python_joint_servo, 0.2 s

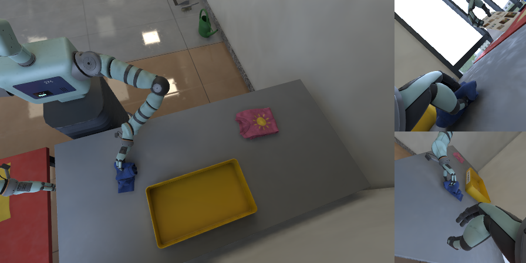R joints 98 64 -94 103 123 -41 -12, 513 -106 133, 0 1 -100, 34 94 1, 34, tips 12 16 104, 18 62 105, 4 63 105. L joints 64 73 -99 122 -30 -53 138, 482 189 21, 51 -26 -82, -73 37 -57, 7, tips 14 -33 101, 17 -51 104, 4 -54 104. Torso joints 215. Base. Camera 787 464 998, -36 16 -92, 31 95 4
right.servo_j([1.718, 1.117, -1.643, 1.794, 2.140, -0.720, -0.202])
right.gripper.move(0.034)
right.move_thumb(0.012, 0.016, 0.104)
right.move_index(0.018, 0.062, 0.105)
right.move_middle(0.004, 0.063, 0.105)
left.servo_j([1.117, 1.282, -1.728, 2.126, -0.524, -0.933, 2.405])
left.gripper.move(0.007)
left.move_thumb(0.014, -0.033, 0.101)
left.move_index(0.017, -0.051, 0.104)
left.move_middle(0.004, -0.054, 0.104)
torso.move(0.215)
base.move(0.000, 0.000, 0.000)

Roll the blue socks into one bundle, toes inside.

right.move_index(0.018, 0.061, 0.105)
left.servo_j([1.149, 1.286, -1.739, 2.133, -0.463, -0.906, 2.365])
left.gripper.move(0.000)
left.move_thumb(0.014, -0.039, 0.100)
left.move_index(0.017, -0.045, 0.102)
left.move_middle(0.004, -0.052, 0.103)
